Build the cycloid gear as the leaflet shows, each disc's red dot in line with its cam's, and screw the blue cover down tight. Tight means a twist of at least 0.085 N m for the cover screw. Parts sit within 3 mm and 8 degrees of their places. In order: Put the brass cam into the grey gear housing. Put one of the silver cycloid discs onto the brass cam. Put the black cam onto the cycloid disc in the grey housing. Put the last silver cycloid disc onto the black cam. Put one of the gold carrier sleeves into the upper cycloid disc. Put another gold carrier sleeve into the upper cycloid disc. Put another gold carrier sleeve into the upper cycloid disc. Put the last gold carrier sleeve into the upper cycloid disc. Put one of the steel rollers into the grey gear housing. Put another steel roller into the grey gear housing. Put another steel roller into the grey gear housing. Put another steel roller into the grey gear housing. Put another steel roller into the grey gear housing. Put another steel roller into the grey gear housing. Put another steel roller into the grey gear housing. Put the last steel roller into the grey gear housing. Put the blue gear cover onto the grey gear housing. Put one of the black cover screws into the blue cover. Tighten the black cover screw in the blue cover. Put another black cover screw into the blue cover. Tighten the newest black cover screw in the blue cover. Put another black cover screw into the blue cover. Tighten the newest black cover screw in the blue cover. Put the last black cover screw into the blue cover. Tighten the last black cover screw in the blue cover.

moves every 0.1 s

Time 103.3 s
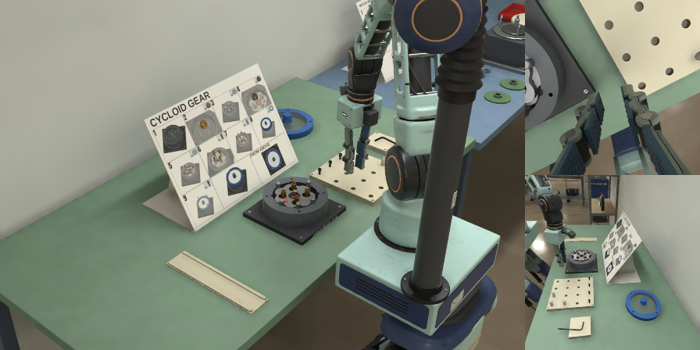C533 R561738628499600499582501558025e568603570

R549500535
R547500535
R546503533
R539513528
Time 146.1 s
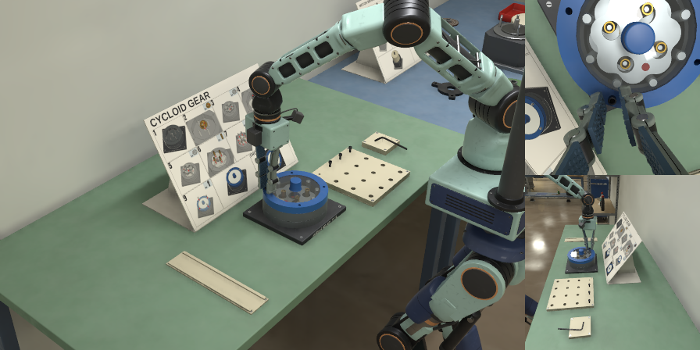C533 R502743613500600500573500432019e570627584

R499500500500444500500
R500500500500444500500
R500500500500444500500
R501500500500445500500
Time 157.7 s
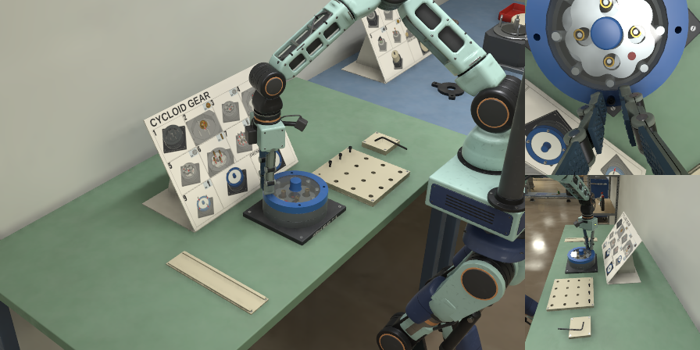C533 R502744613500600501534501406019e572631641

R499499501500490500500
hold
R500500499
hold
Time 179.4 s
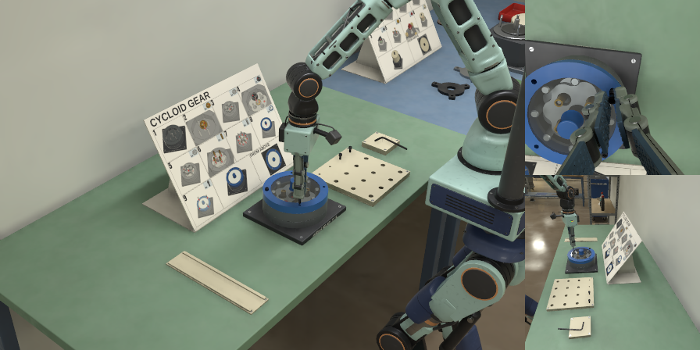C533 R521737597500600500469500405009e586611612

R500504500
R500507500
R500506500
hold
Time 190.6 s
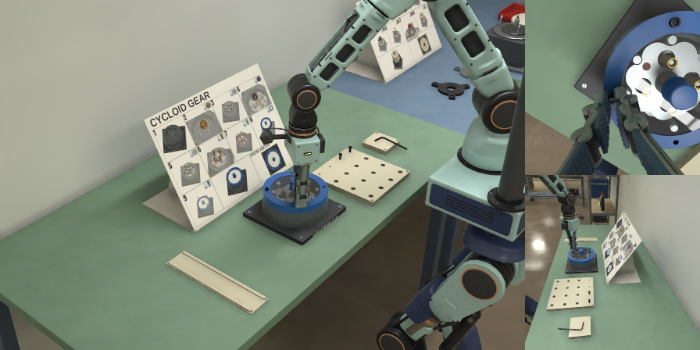C533 R521744597500600500490500599009e583613605

R500499500500560499500
R500499500500560500500
R500499500501560500500
R500499500501559500500
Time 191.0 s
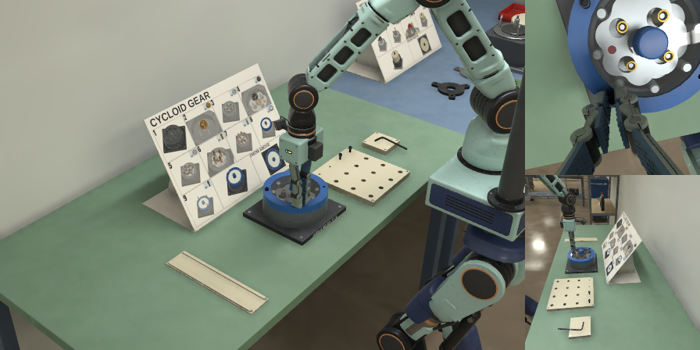C533 R521744597500600500571500570009e583613598

R500499501500559500500
R500499501500560500500
R500499500501560500500
R500499500501560500500
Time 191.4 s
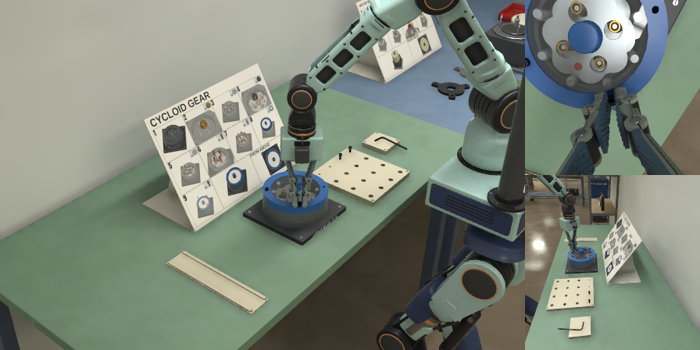C533 R521744597500600499599500487009e584614591

R500499500501560500500
R500499500500559500500
R500499500500559500500
R500499500501560500500e501506477
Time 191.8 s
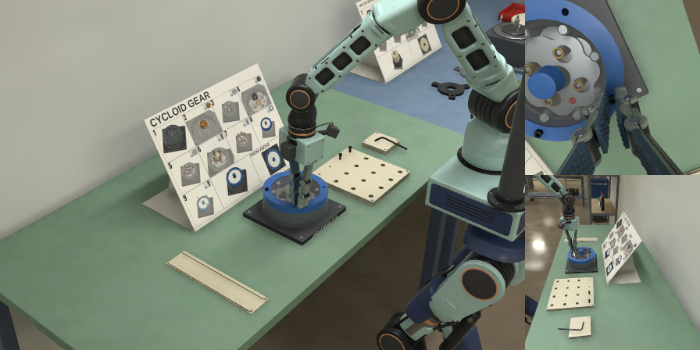C533 R521744596500600499552499415009e585615584

R500500500501560500500
R500500500500559500500e501510474
R501500501500557500500e502518462
R500500500501537500500
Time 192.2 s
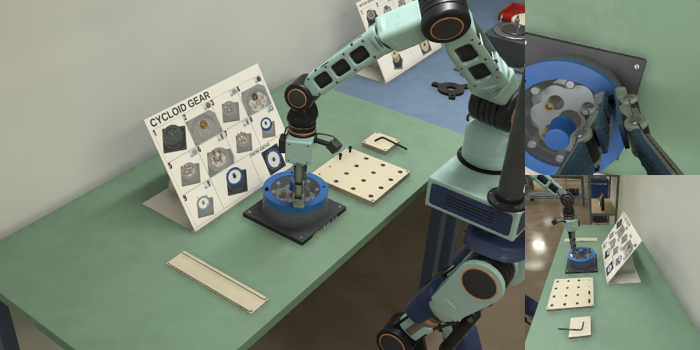C533 R521744596499600498472498404009e585620571

R500500500501514499500e501508483
hold
R500500500500500500500
hold
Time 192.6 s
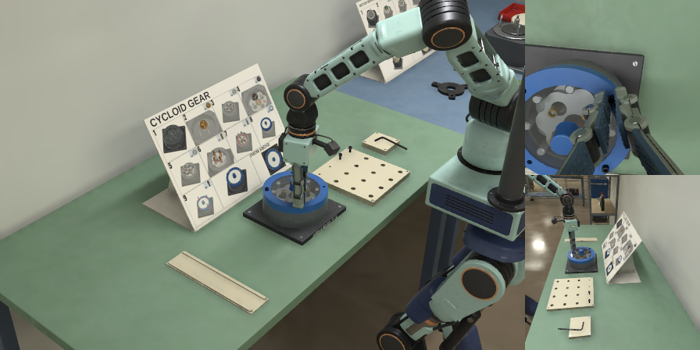C533 R521744596500600499467499406009e585622567

R500500500500497500510
R500499500500478500500e501500498
R500498500500456500500
R501499500500446500500
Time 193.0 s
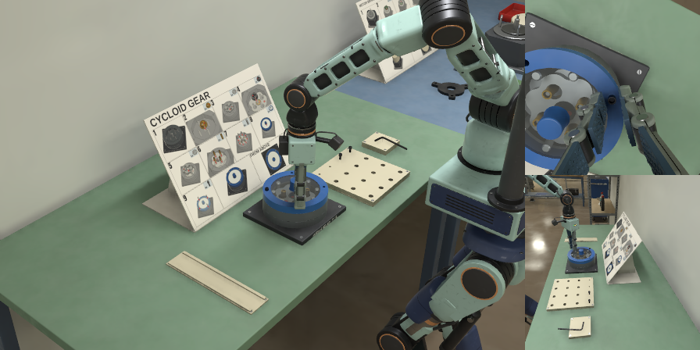C533 R521744596500600499509499400019e585621568

R500499501500443500500
R500500500500443500500
R500499500500444500500
R500499500500445500500
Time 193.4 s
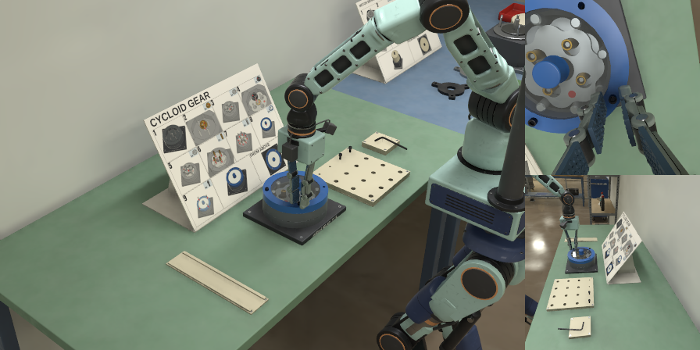C533 R521743597500600500580500441019e585617577

R500500500500444500500
R500500500499444500500
R501500500499444500500
R500500500500445500500
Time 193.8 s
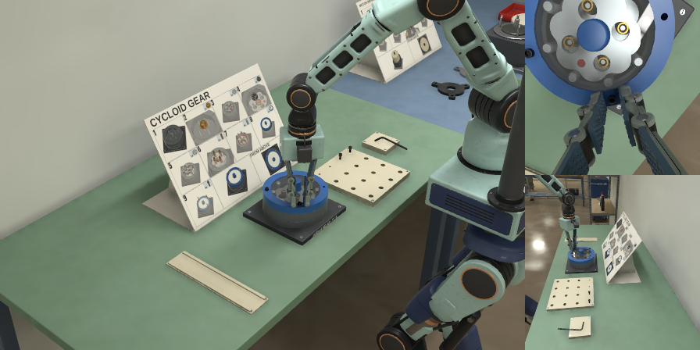C533 R521744597500600500598500521019e585614586

R500500500500445500500
R500500500500444500500
R500499501500444500500
R500500500500444500500
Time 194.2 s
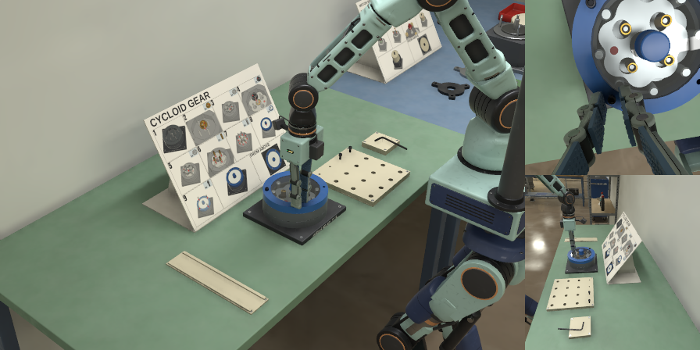C533 R521743597500600500550500586019e584613593

R500500500499445500500
R500500500500444500500
R500500500500444500500e499500512
R500500500500444499500
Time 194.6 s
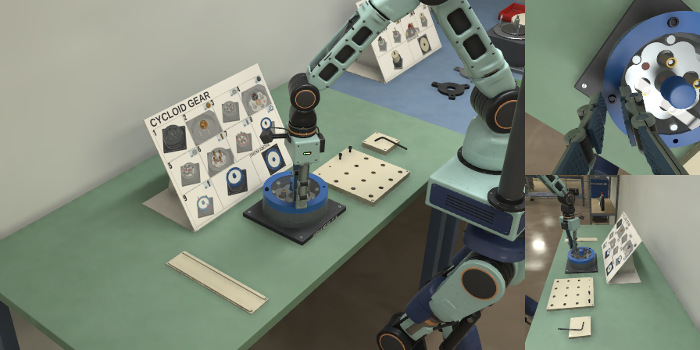C533 R521744597500600500470500595019e584612600

R500500500500444500500
R500500500500444500500
R500500500500444500500
R500500500500444500500
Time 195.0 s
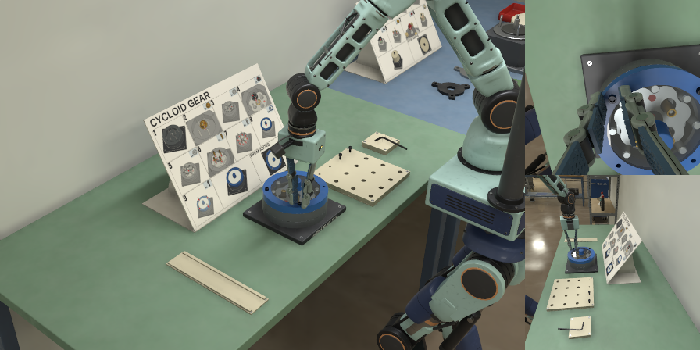C533 R521744597500600500409500541019e583613607

R500500500500445500500
R500500500500444500500
R500501500500445500500
R500501500500444500500e498503514
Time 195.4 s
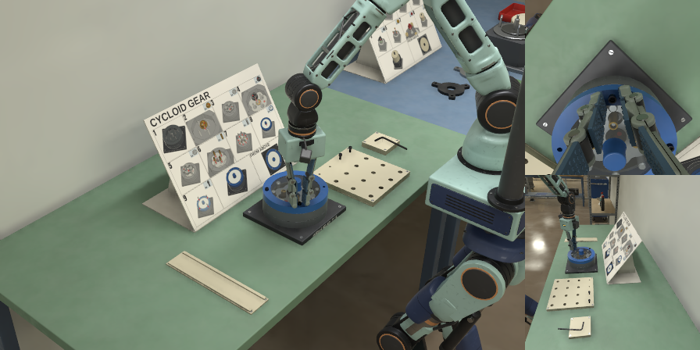C533 R521744597500600501409500459019e582613614

R500500500500444500500
R500500500500444500500
R500500500500444500500
R500500500500444500500
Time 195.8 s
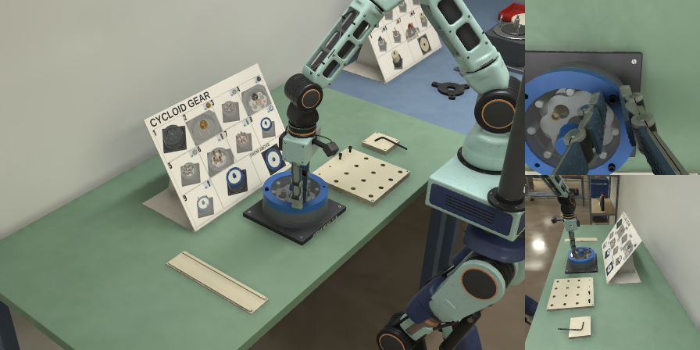C533 R521744597500600501469501405019e581615621

R500500500500444500500e497505516
R501501500500444499500e496508521
R501501499500446499500e494516535
R500500500499466500500
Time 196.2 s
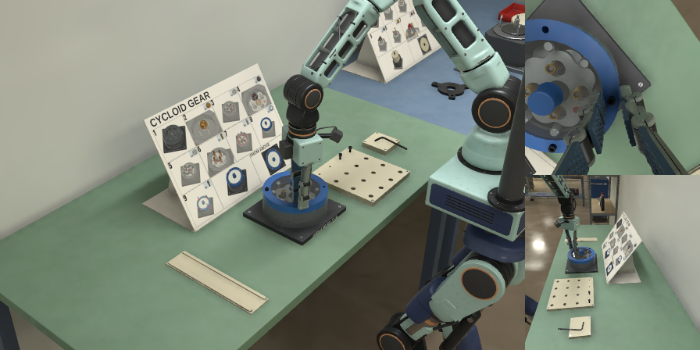C533 R522744597501600501546501411019e580619631

R499499501499487500500
hold
hold
R500501500500501500481
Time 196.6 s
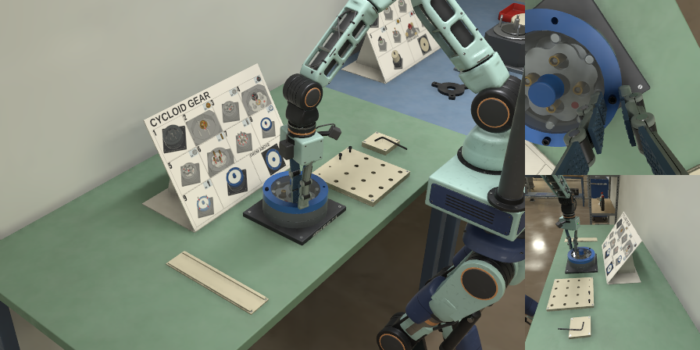C533 R521744597501600501551500414019e579621634

hold
R500500500
hold
hold
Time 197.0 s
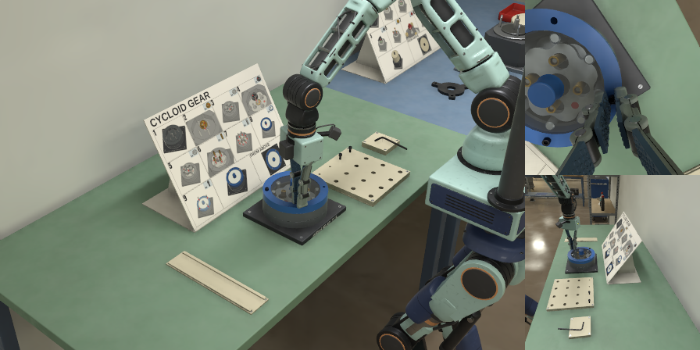C533 R521744597501600501550500414009e579621634

hold
R500500500500503500500e500502504
R500500500500522500500e500502505
R500500500500544500500
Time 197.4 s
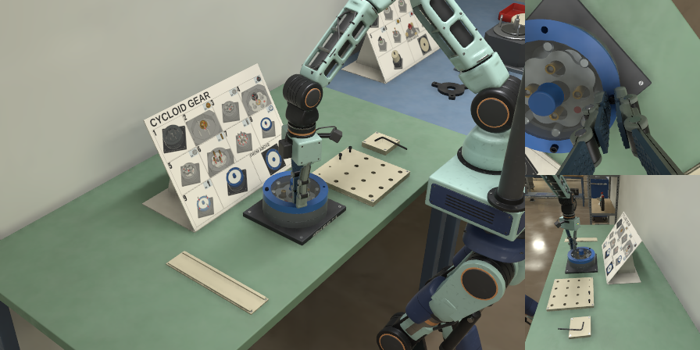C533 R521744597500600501529501404009e579621635

R500501500500556500500
R500501500500558500500
R500500500500560500500e504489475
R500500500501559500500
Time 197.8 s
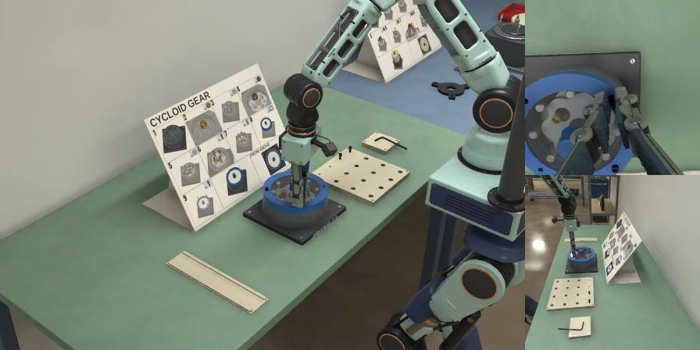C533 R521744597500600500445500417009e580617627

R500500500501560500500
R500500500501559500500
R500500500500560500500
R500500500500559500500
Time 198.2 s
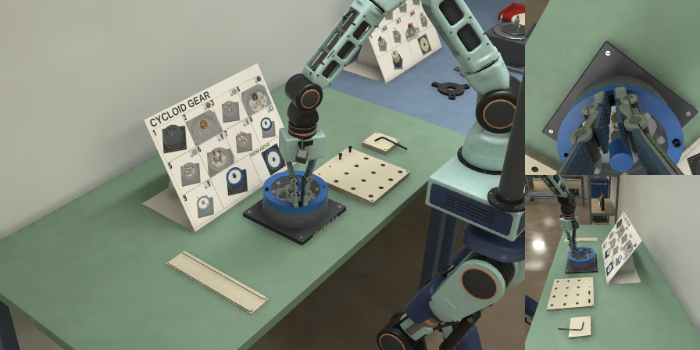C533 R521744597500600500400500491009e582614618

R500500500500560499500
R500500500500559499500
R500500500500560500500
R500500500501560500500
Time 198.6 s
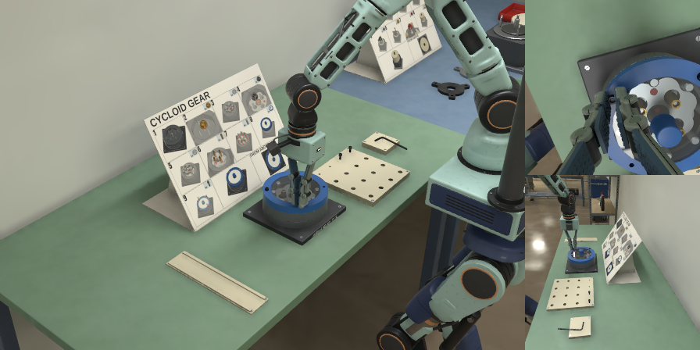C533 R521744597500600500430500572009e582613611

R500500500500559500500
R500500500500560500500
R500500500500560500500
R500500500500560500500
